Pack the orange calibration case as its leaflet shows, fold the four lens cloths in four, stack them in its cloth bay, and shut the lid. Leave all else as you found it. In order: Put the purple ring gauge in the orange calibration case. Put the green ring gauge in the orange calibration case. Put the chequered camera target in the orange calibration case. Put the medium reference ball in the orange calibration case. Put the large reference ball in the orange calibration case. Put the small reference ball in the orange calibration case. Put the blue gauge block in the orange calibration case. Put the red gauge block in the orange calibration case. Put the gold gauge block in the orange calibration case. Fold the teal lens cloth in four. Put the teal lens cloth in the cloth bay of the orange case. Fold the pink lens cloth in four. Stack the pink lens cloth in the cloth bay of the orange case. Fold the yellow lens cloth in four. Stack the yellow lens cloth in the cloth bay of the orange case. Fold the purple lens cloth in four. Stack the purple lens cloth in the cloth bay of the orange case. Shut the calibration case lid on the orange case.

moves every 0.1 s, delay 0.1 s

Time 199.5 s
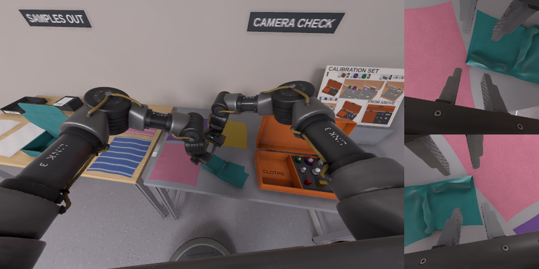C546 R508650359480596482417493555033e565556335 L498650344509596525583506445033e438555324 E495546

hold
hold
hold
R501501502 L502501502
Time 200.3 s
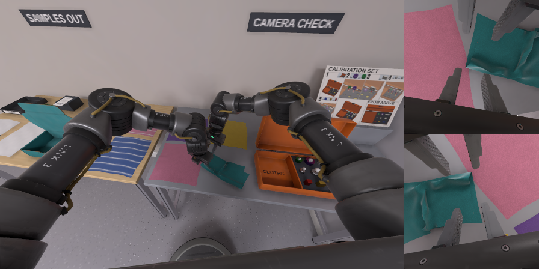C546 R510651361482596480417496556033e563557335 L500651347508596526583508445033e440556324 E495546

R506512511498500496500 L506511511502500502500
R506512510498500496500 L505512510502500502500
R504513509498500496500 L504513509
R503515507 L504514507501500501500
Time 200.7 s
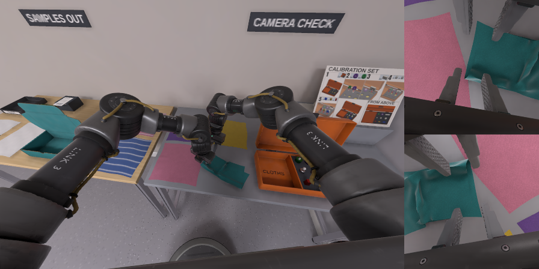C546 R512656365487596477417502556033e554560334 L502655351505596527583511445033e445559323 E495546

R503516506499500498500 L503514506
R503515505 L502514505
R502513503 L502513503
R501510502 L501510501
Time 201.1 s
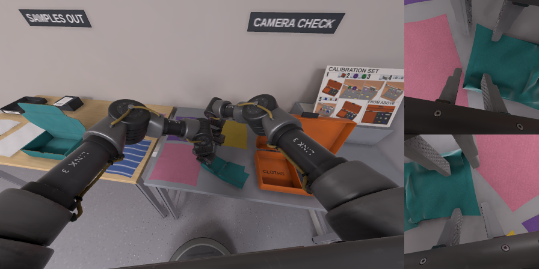C546 R513662367489596476417504556033e546566332 L503661353505596528583512445033e448563322 E495546

R500508501 L500507500
L500504500
hold
R500500500
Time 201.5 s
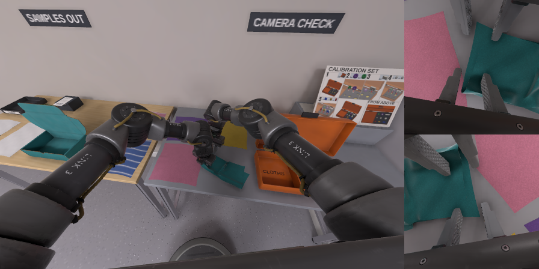C546 R513664368489596476417504555033e544569331 L503664353505596528583512445033e449566322 E495546

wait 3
L500500500
hold
L500501500
L500501500
L500501500
L500501500
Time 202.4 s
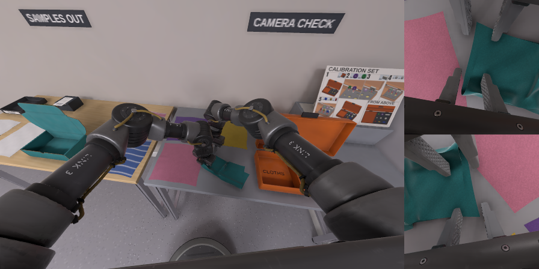C546 R513664368489596476417504556033e544569331 L503664353505596528583512445033e449566322 E495546

L501501500
L502501499
L504501498
L505501497
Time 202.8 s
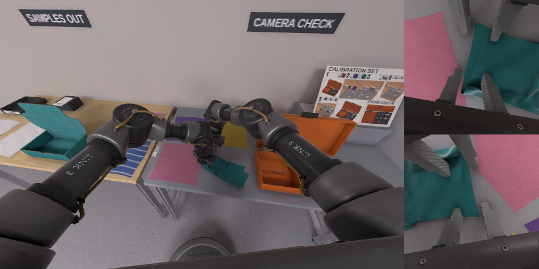C546 R513664368489596476417504556033e544569331 L504664353505596528583512445033e449567322 E495546

L506501496
L506502496
L506502496
L505502497
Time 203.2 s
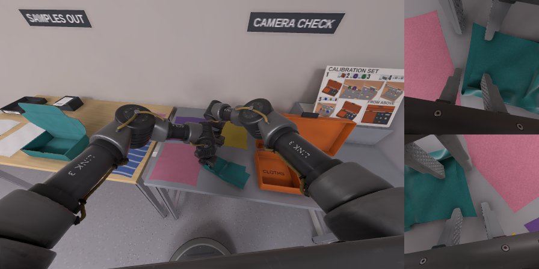C546 R513664368489596476417504556033e544569332 L506664352505596528583512445033e451567322 E495546

L504501497
hold
hold
hold
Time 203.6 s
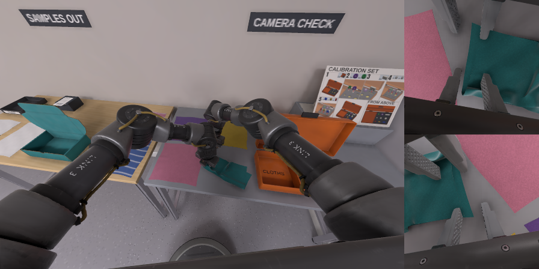C546 R513664368489596476417504556033e544569331 L507664351505596528583512445033e452567321 E495546

R502500499 L500502499499500498500
R503500498500500500503 L500503499497500496500
R505500496 L499503499495500493500
R505500495 L499504499494501492500
R505500496 L499503499495500492500
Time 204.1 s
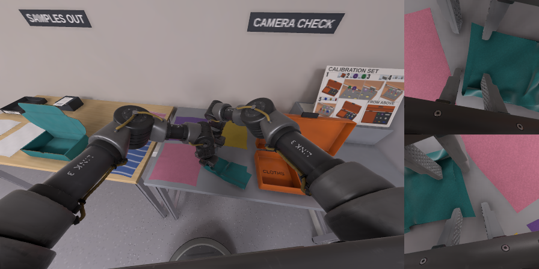C546 R514664367489596476417504556036e548568332 L507665351511597524583504445033e446569322 E495546

R503499497 L499503499496500494500
hold
R501500499
hold
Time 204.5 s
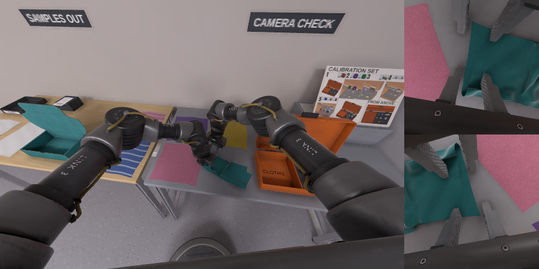C546 R515664366489596476417504556036e550567333 L507665351518596520583496445033e443570322 E495546

hold
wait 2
R500502500
R499503499 L500503500
R499504499
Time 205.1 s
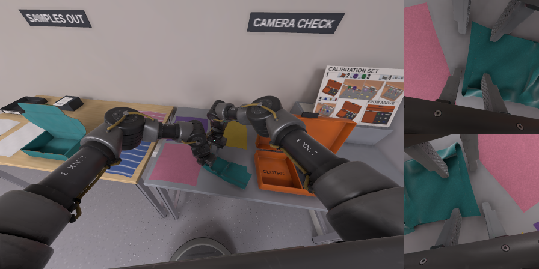C546 R516665366489596476417504556036e550568333 L507665351518596520583496445033e443570322 E495546

R499503499
R500504499
hold
hold
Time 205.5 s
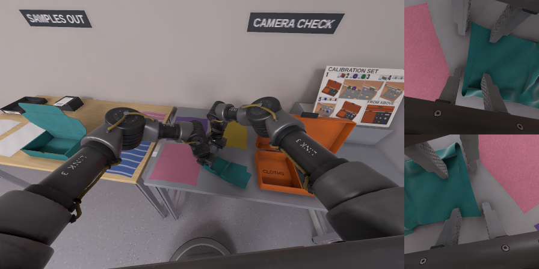C546 R515665366489597476417504556035e550568333 L507665351517596520583496445033e443570323 E495546

R500503499500499499497 L500503500500500500495
R501503499 L501503499
R502503498499500499493 L501503499499500499496
L502503499
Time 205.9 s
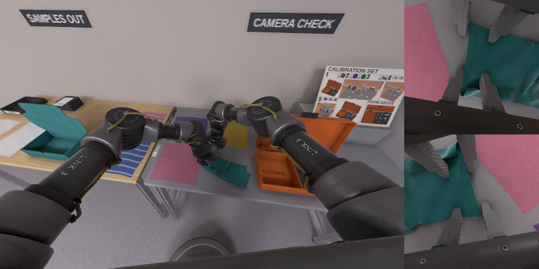C546 R515665366489597477417504555033e550568333 L507665351518596520583496445028e443570323 E495546

R503503498499500499494 L501503499499501500497
R504503497499500499500 L502503499
R504503497499500499496 L503503498499500500495
R505503497 L503503498499500499500
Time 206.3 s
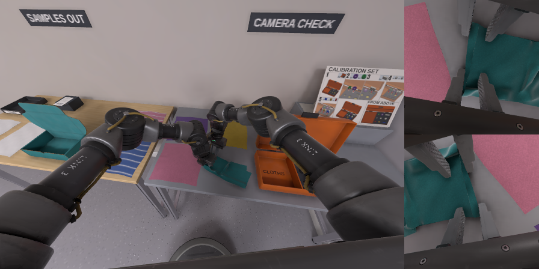C546 R516665366490597477417505555024e551568333 L508665351518596519583495444023e443570322 E495546

R504503497499500499495 L502503498500500499497
R504503497 L502503498500500499500
R504503498499500499496 L502503498499500500496
L502503498499500500500
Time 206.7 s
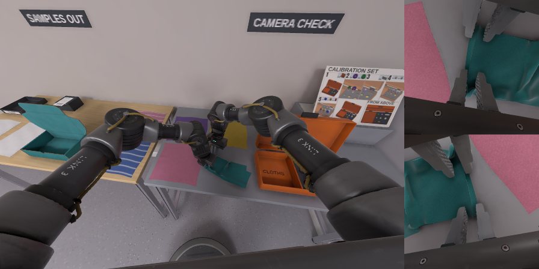C546 R517665365490597476417505555016e552567333 L508665350519596519583494445015e443570322 E495546

R504503498499500499494 L503503498499500500494
R505502498499500499494 L504503497499500500494
R505503498 L504503497
L503503498500500500500
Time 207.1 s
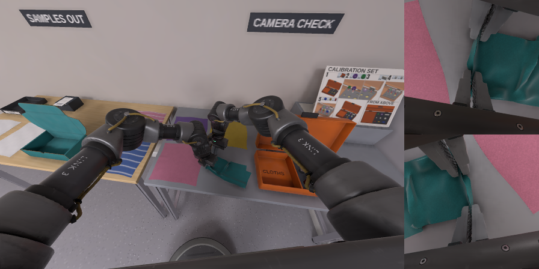C546 R518665364491596475417507555004e552567333 L510665350519596518583494445005e443570322 E495546

hold
L500504499
hold
hold
R502500499 L501501499
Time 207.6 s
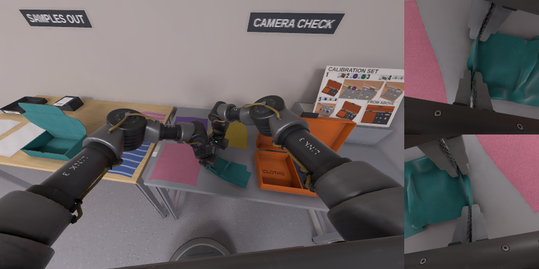C546 R519665364491596475417507555004e553567333 L510665349520596519583494445005e444571322 E495546

R503496498 L502497498
R505491498 L504492497
R506486497 L505487496500500500495
R506484496 L506484495
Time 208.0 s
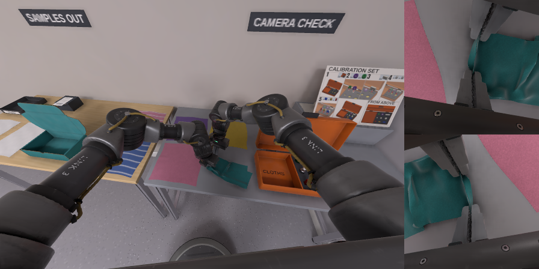C546 R519664362492596475417507555003e555566333 L511664348520596518583494445003e444570322 E495546

R506483496 L506483495
R506485496 L505485496
R505487497 L504488497
R503490498 L504490498
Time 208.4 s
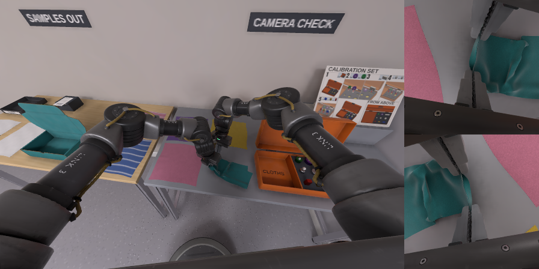C546 R522658361492596475417507555003e561561335 L513658347520596519583494445002e444566323 E495546

R502493498 L503493498
hold
L501499499
R500500500
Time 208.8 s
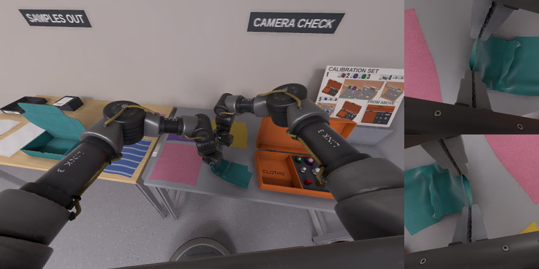C546 R523655361492596475417507555003e563558335 L514655346520596518583494445002e445564323 E495546

L500500500
hold
R502496499500501500500 L501496499500501500500
R504489497 L503489497
R507482495500502500500 L505482496500502500500
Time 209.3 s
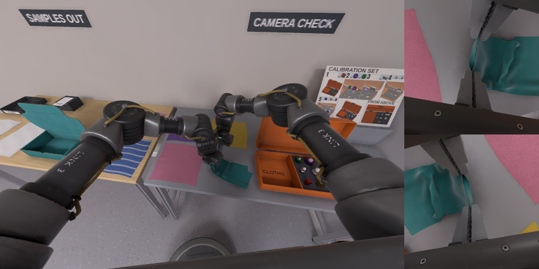C546 R523654360492596475417507555003e564558335 L514654346520596518583494445002e445564323 E495546

R509477494500504500500 L507478495500504500500e502482501
R510474493500506500500 L507474495500506500500e502477501
R510471493500507500500 L507472495499507500500
R510469493500507500500 L506469495499508500500
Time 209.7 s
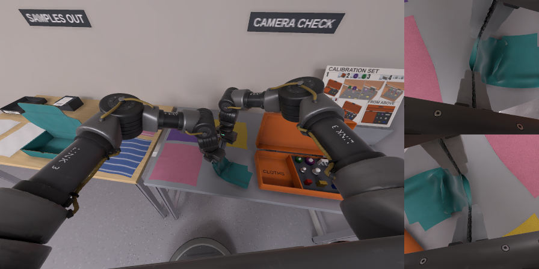C546 R526646358490596475420507559003e571553334 L517646345521596518580494441002e446558323 E495546

R509468494500508500500 L505467496500508500500
R508466494500509500500 L504465497500509500500
R506464494500510500500e518474494 L502465498500510500500
R505463496499511500500e515469493 L500464500500511500500
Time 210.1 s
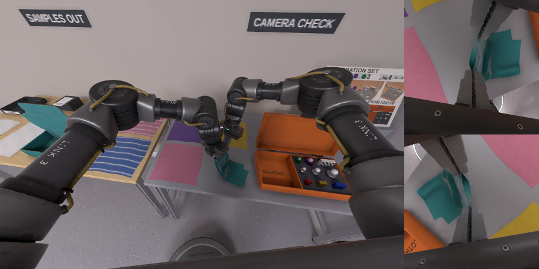C546 R529634356488597477427507568003e581546333 L519634343523596515573493432002e446549323 E495546

R502463497499511500500e511471493 L497463502500511500500
R499464499499511500500e508474493 L495463504499511500500
R496463501500510500500e503472493 L492463506499511500500
R494464503500510500500e501473493 L490464507500510500500
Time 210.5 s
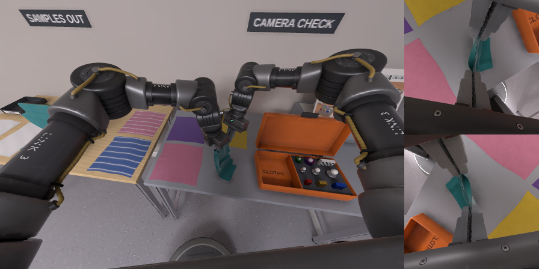C546 R530618355484596479439507579003e586532329 L518618344525596511561493421002e442537322 E495546

R492464503500510500500 L488465508500510500500
R490466504500510500500e495478494 L487466509500509501500
R489468505500508500500e491476494 L487468510500509501500
R489470507500507500500e488478495 L487470510500508500500
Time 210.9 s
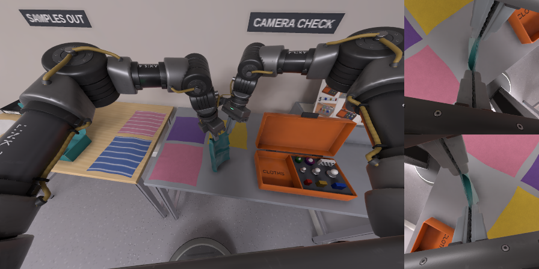C546 R528606356481596481448507585003e586525328 L514606347526596508552493415002e439530321 E495546

R489472506500506500500e488482496 L487472509500506500500
R489476506500505500500e488486497 L487476508500504500500
R490478505500503500500 L489479507500503500500
R493484504500502500500 L492484505500502500500
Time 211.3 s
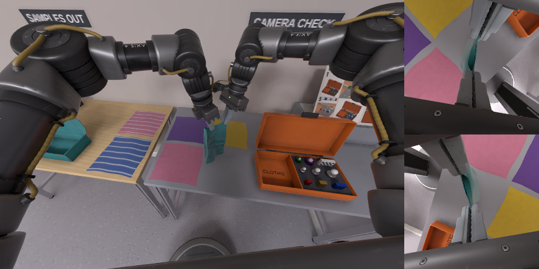C546 R524595358480596483456507590003e581517326 L509595350526596506544494410002e436522319 E495546

R497492502
hold
hold
hold
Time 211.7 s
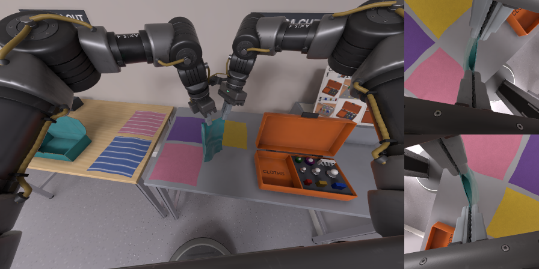C546 R522591360480596483458507590003e579515325 L507591352526596505542493410002e435520318 E495546

L500500500
hold
hold
hold
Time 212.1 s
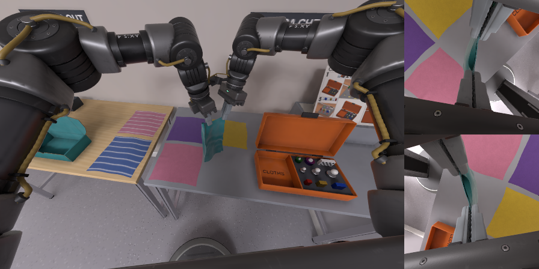C546 R522591360480596483458507590003e579515325 L507591352526596505542493410002e435520318 E495546

hold
hold
hold
hold
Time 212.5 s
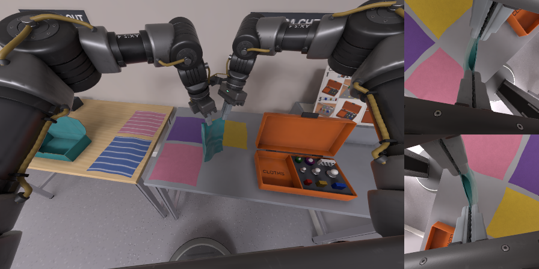C546 R522591360480596483458507590003e579515325 L507591352526596505542494410002e435520318 E495546

hold
B500500497
B500500489
B500500475
L502500500 B500500460
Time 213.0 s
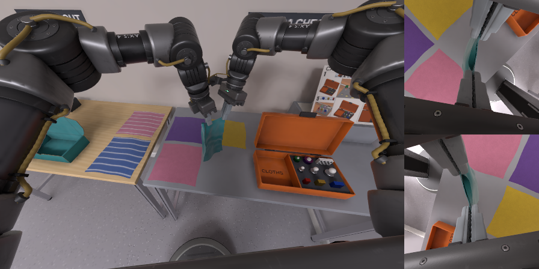C546 R522591360480597483458507590003e579515326 L507591352526596505542493410002e435520317 E495546

B500500448
R504500500 B500500438
L502500499 B500500431
R501499499 L501499499 B500500425
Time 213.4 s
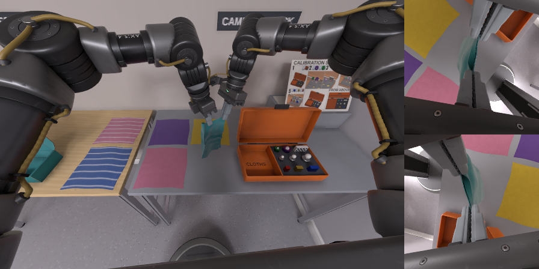C546 R522591360480596483458507590003e576515327 L507591352526596505542493410002e433520316 E495546

L500499499500501500500 B500500423
R501499499 B500500424
B500500427
B500500434
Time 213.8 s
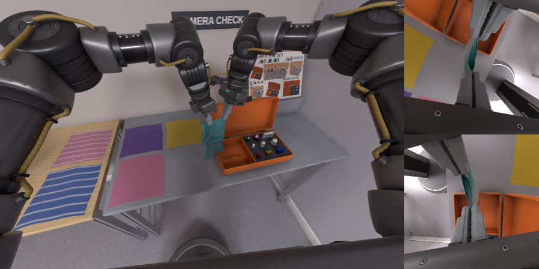C546 R522591360480596483458507590003e576515327 L507591352526596505542493409002e433520316 E495546

B500500443
B500500454
R497500499 B500500466
B500500481
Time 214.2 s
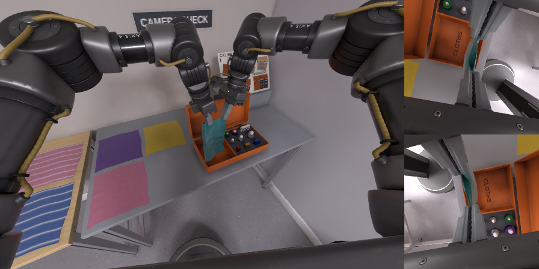C546 R522591360479596483458507590003e578515326 L507591352526596505542493409002e434520317 E495546

R497500500 L497500500
L496500500500499500500
L497500500
hold
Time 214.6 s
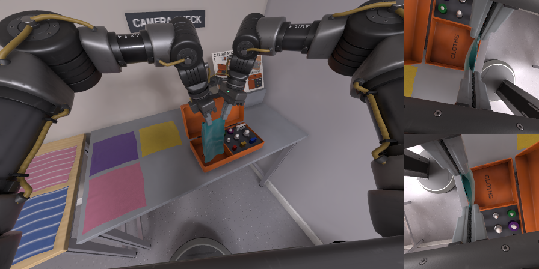C546 R522591360480596483458507590003e579515325 L507591352526596505542493410002e435520318 E495546

hold
hold
hold
hold
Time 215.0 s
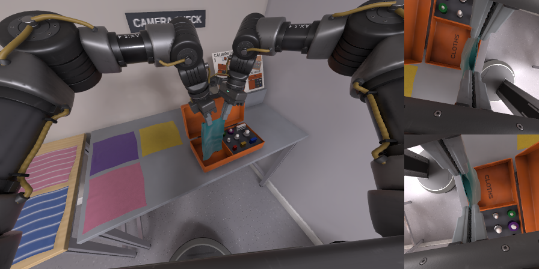C546 R522591360480596483458507590003e579515325 L507591352526596505542494410002e435520318 E495546

hold
hold
hold
hold
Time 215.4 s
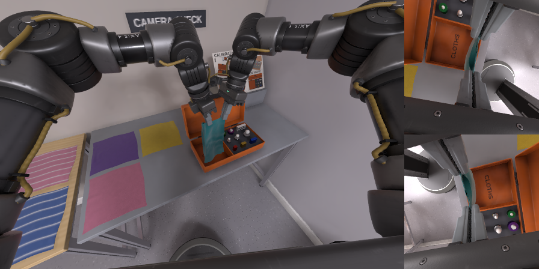C546 R522591360480596483458507590003e579515325 L507591352526596505542494410002e435520318 E495546

hold
hold
hold
hold
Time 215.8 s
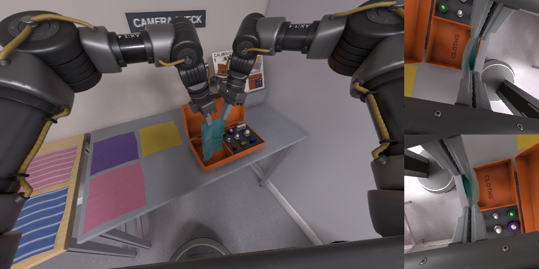C546 R522591360480596483458507590003e579515325 L507591352526596505543494410002e435520318 E495546

hold
hold
hold
hold
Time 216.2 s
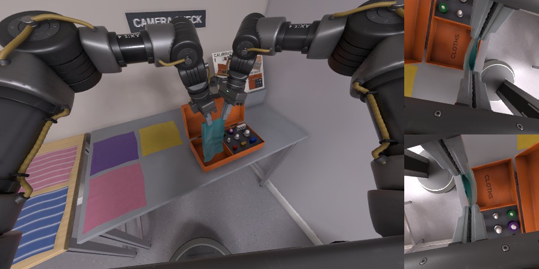C546 R522591360480596483458507590003e579515325 L507591352526596505543494410002e435520318 E495546

hold
hold
hold
hold
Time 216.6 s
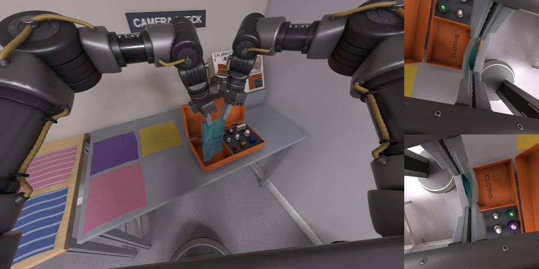C546 R522591360480596483458507590003e579515325 L507591352526596505543494410002e435520318 E495546

hold
R505501499 L505501499
R510501498500501500500 L510502498500501500500
R514503498500502500500 L513503498500502500500
R513504498 L513504499
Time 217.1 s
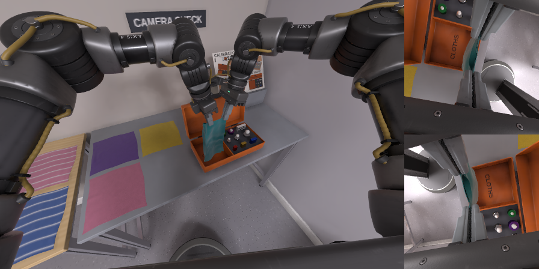C546 R524591359480596483458507590003e581515325 L509591352526596505542493410002e437520318 E495546

R510506498501502500500 L510505499501502500500
R507506498501502500500 L506507500501502500500
R504508499501502500500 L503508500501502500500
R502511499 L502511500
